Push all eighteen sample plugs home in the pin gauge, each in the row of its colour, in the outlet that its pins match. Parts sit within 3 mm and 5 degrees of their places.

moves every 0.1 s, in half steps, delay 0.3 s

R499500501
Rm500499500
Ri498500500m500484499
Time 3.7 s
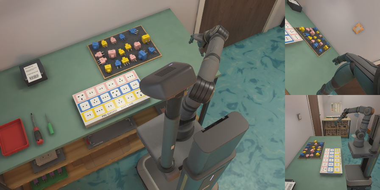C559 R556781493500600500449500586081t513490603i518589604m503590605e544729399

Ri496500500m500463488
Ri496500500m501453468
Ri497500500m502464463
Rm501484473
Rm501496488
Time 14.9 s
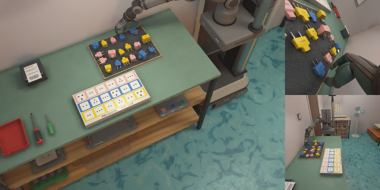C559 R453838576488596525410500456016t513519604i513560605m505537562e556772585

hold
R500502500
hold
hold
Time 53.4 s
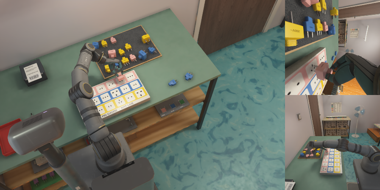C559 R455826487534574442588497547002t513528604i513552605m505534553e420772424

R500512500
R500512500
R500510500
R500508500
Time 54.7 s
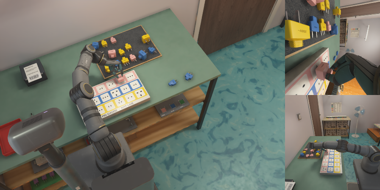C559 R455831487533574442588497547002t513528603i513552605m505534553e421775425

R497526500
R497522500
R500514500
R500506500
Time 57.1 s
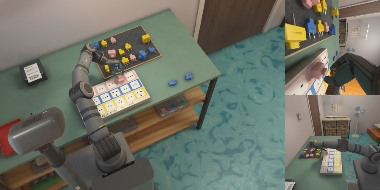C559 R454827488530580447589497546015t513520604i513559605m505534558e420768422

R465496518594514539500
R465498518594514539500m500501501
R464502517594512539500
R464508517593512537500
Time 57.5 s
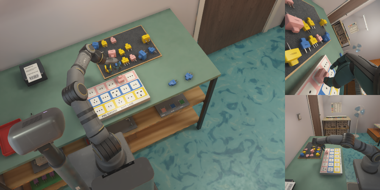C559 R449825492512598486592494538016t513519604i513560605m505536561e416754410

R467518517582512534500
R472526514568510527500
R482530510544506519500
R491528505525502510500
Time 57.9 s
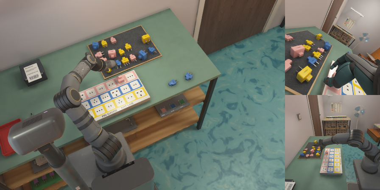C559 R443825496494595531596496529017t512519604i513560605m505537562e413749401

R497520503
hold
hold
hold
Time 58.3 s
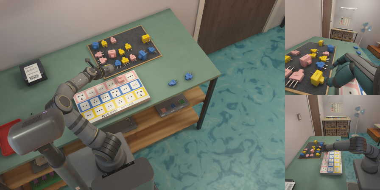C559 R439829499485579559597500524017t512519604i513560605m505537562e403756397

hold
R500510508
R498522515
R496536525
R496544528
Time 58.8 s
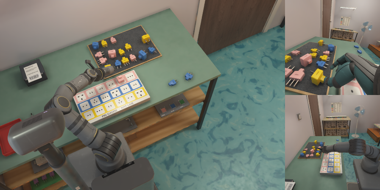C559 R439830499485579560597500525017t512519604i513560605m505537562e403756397

R496546525
R499542517
R500534508
R501526504
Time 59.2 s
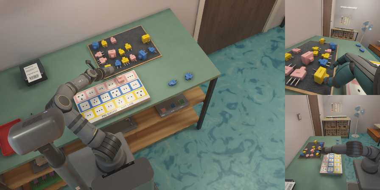C559 R438837503485579560597500524017t512519604i513560605m505537562e402762402

hold
R500508500
hold
hold
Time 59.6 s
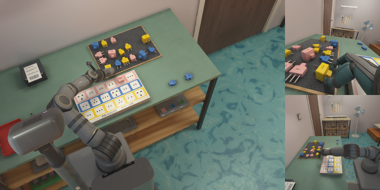C559 R438841504485579560597500525017t512519604i513560605m505537562e401765403

hold
R500500500t500502501i499497500
Rt500504501i499495500
Rt500504500i500495500
R500500500t500506500i500494500
Rt500505500i501494500
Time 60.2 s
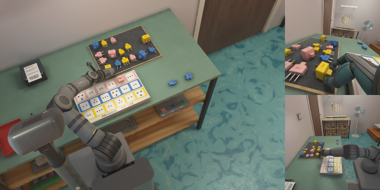C559 R438842504485579560597500525016t512520604i513560605m505537562e401766404

Rt500505500i500494500
Rt500501499i500497499
Rt501513495i502486495m500500499
R501488501t503525489i505476488m500500497
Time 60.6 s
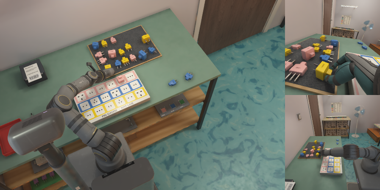C559 R438842504485579560597500525007t513525605i513553606m505537562e401766404

R501474501501500501500t504533484i506470483
R503446500m500500497
R501424499500500500500i506471484m500500497
R506408492493500498500
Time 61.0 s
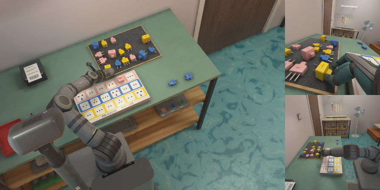C559 R438841504485579560597500525005t513526604i513551605m505537560e401765403

R509406481483498494500m500500497
R518418457460496485500
R524434435439492477500
R531452412418490469500m500500498
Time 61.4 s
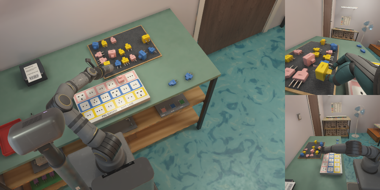C559 R438830503485580559597500525005t512527604i513551605m505537557e405756399

R538462398405490464500
R539470391398488462500
R541474387394488461500t505531485m500501498
R541480387394488461500
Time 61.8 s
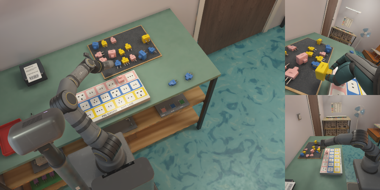C559 R441821494492593536596497528005t512527604i513551605m505537555e412747397

R538486387394490461500
R536496391398490462500
R533510400407492466500
R526532422428494474500
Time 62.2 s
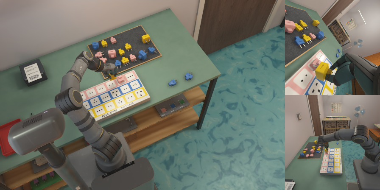C559 R449816472515595475592495538005t512527604i513551605m505538553e417745399

R520550447448496482500
R511554471472498490500
R505548487
R502530496496500498500
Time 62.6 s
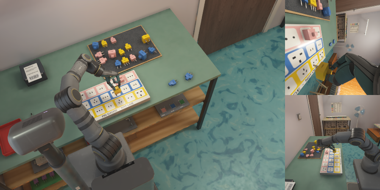C559 R455817456532569435590499544005t512527604i513551605m505538552e414750403

hold
hold
hold
hold
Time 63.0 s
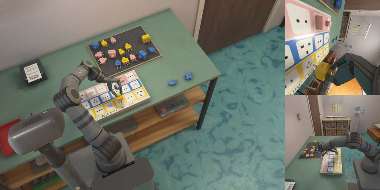C559 R456824453535562430590500544005t512527604i513551605m505538552e412753405

Rt506531484m500496501
hold
hold
hold
Rt504531485
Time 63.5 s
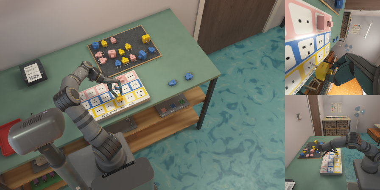C559 R456824453535562430590500544005t513527604i513551605m505537553e412753405

Rt503531485
hold
hold
hold
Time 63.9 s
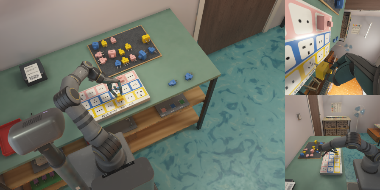C559 R456824453535562430590500544003t514527604i513551605m505534553e412753405

R501502499499498501500
R501506499500496503500
R501510499498494504500
R501512499498494504500
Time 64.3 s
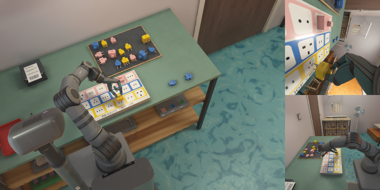C559 R456824453535562430590500544003t514527604i513551605m505534553e412753405

R503512500
R503512500
R501512501
R500512500
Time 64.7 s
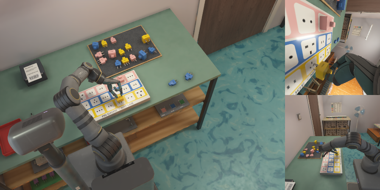C559 R456826453536562430588502547003t514527604i513551605m505534553e412753405

R500512500
R500514500
R501514501
R501512501
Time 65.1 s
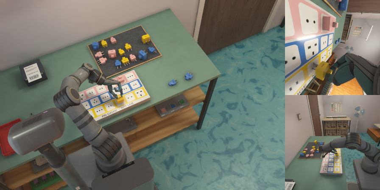C559 R456828453536562430588502547003t514527604i513551605m505534553e412754406

hold
hold
hold
R500508500
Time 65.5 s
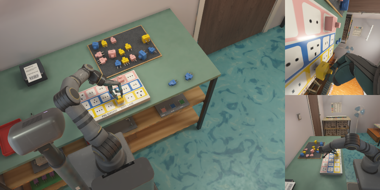C559 R456830453536562430588502547003t513527604i513551605m505534553e411755406

R500516500
R497522500
R497524500
R497524500
R499526499
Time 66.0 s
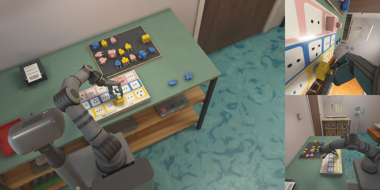C559 R456831453536562430588502547003t513527604i513551605m505534553e411756407

R499524499
R499520499
R500514500i504478490
R501508499
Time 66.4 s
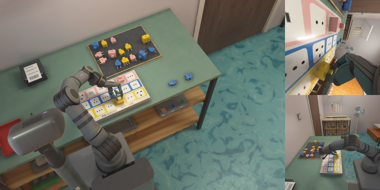C559 R456833453536562430588501547003t512527604i513551605m505534553e410757407

R503502500
R504496502
R504494502
hold
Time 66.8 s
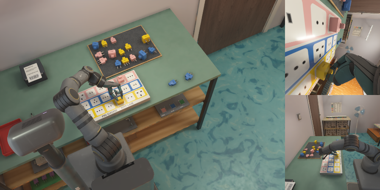C559 R455833453537562430588501547003t512528604i513552605m505534553e410757407

hold
hold
Rt502523490i502482493
R503500503t500508497i500494498
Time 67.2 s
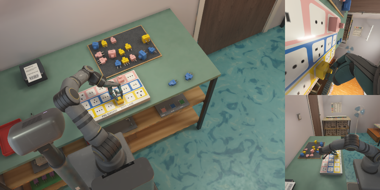C559 R456832453536562430588502547003t514528604i514553605m505534553e411756407

Rt500499500i500501500
R503498503t500499500i500501500
R503488500t500499500i500502500
R504476502503500500500t500499500i500502500
R519464509511504498500t500495500i500505500m500500501
R540456520526510496500t499493500i499504500m500501504
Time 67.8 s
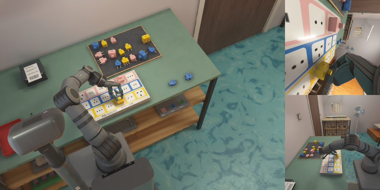C559 R456832453536562430588502547006t514525604i514554606m505534553e411756407

R575460538547518492500i499503500m500501506
R606470552566526489500t499497500m500501506
R634480562580532487500t499500500i499501500m500501505
R650486564588536487500m500501503
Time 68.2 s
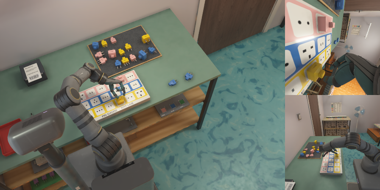C559 R461826456534569436590495543015t514519604i514559606m505535557e413753405

R657490563593536489500
R661492559594538490500m500501501
R664496556594538493500
R666498552595538495500
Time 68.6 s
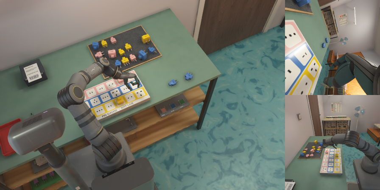C559 R483824467530589467595475518016t513519604i513560606m505536562e417753410

R669502546594540496500
R671504540595540498500
R670508532595540500500
R667512527592540503500
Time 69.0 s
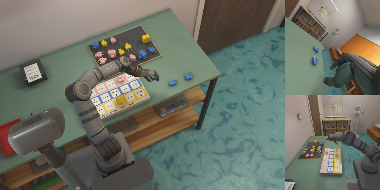C559 R509824476530595508594471483017t513519604i513560606m505536562e424757418

R646524518580534505500
R620532513566528505500
R577538508544518504500
R542534502525510501500
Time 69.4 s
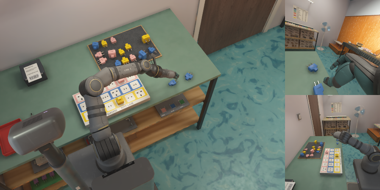C559 R532825482535584542588486455017t513519604i513560606m505536562e433762425

R517524501
hold
hold
hold
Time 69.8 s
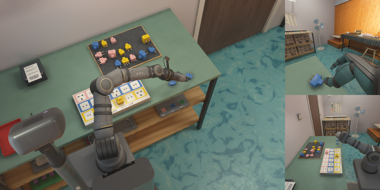C559 R546830484539572558583500444017t513519604i513560606m505536562e444769430

hold
R502510509
R509522516
R516536529
R521546535
